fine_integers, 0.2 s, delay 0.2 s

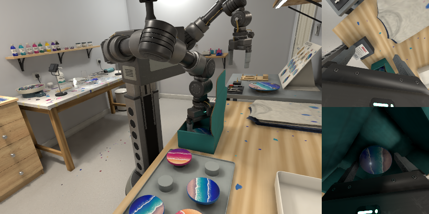R 451 -112 27, 0 1 -100, -29 -96 -1, 103. L 440 221 270, 0 0 -100, 91 -43 0, 110. Base. Camera 879 -711 449, -70 61 -37, 68 73 -8
45062,-11165,2733,-31027,4554,-30,10349,43977,22052,27009,-26512,-16833,-35,11000,0,0,0

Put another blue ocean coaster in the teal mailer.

44799,-11324,6922,-31027,4555,-28,10349,43995,22045,27005,-26511,-16832,-36,11000,-19,0,3
